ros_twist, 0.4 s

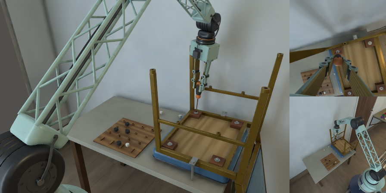R 606 -726 283, 11 3 -99, -94 -33 -12, 32. Base. Camera -447 -189 803, 87 -20 -44, -25 -97 -6

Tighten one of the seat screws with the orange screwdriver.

twist: {linear: {x: 0.010, y: 0.001, z: 0.001}, angular: {x: 0.19, y: 0.02, z: -1.55}}
gripper: {position: 0.000}
cmd_vel: {linear: {x: 0.000, y: 0.000}, angular: {z: 0.000}}
